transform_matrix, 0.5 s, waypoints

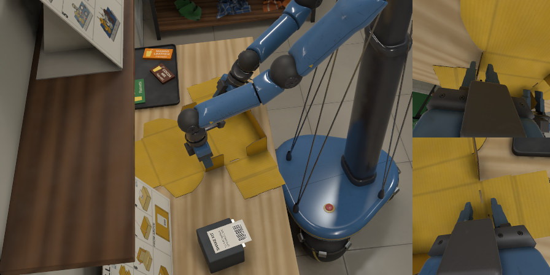R 492 -58 24, 59 5 -81, 7 -100 0, 44. L 597 188 65, -16 -1 -99, 7 -100 0, 26. Base. Camera 790 1289 1580, -11 -61 -78, -96 28 -8
right matrix: 0.805 0.074 0.588 0.492 0.058 -0.997 0.045 -0.058 0.590 -0.002 -0.807 0.024; gripper: 0.044
left matrix: 0.985 0.072 -0.158 0.597 0.071 -0.997 -0.013 0.188 -0.158 0.002 -0.987 0.065; gripper: 0.026
base: 0.000 0.000 0.000

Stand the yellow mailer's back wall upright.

right matrix: 0.798 0.073 0.598 0.492 0.056 -0.997 0.048 -0.060 0.600 -0.005 -0.800 0.019
left matrix: 0.985 0.072 -0.157 0.599 0.071 -0.997 -0.013 0.188 -0.157 0.001 -0.988 0.065; gripper: 0.021
